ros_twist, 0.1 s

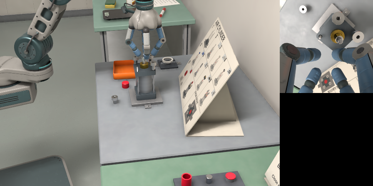R 549 -347 216, 0 0 -100, 95 -32 0, 34, tips 0 -26 157, 26 0 158, 0 27 158, -27 0 158. Base. Camera 98 -1490 767, 30 81 -51, 93 -37 -4

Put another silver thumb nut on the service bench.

twist: {linear: {x: 0.071, y: 0.021, z: -0.049}, angular: {x: 0.00, y: 0.00, z: -0.26}}
gripper: {position: 0.034}
thumb: {thumb_x: 0.000, thumb_y: 0.000, thumb_z: 0.000}
index: {index_x: 0.000, index_y: 0.000, index_z: 0.000}
middle: {middle_x: 0.000, middle_y: 0.000, middle_z: 0.000}
ring: {ring_x: 0.000, ring_y: 0.000, ring_z: 0.000}
cmd_vel: {linear: {x: 0.000, y: 0.000}, angular: {z: 0.00}}
